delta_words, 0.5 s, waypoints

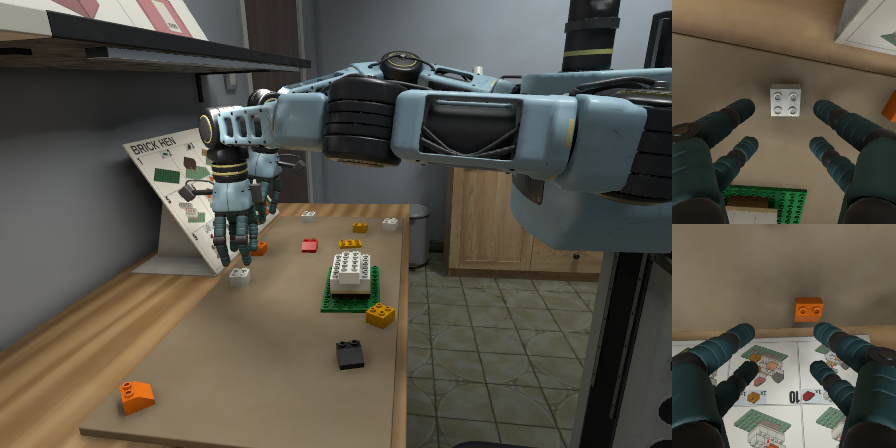R -177 258 867, -17 98 3, -20 0 -98, 46, tips 18 -31 131, 19 31 131, -19 31 131, -19 -31 131. L -186 282 698, 0 100 0, -1 0 100, 46, tips 18 31 131, 19 -31 131, -19 -31 131, -19 31 131. Base. Camera 1157, -1 32 95, 100 4 0

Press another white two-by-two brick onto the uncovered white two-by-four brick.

R right 0 close 1t500500500i500500500m500500500r500500500 L right 13 down 29 away 2 open 1t500500500i500500500m500499500r500500500 B500500500
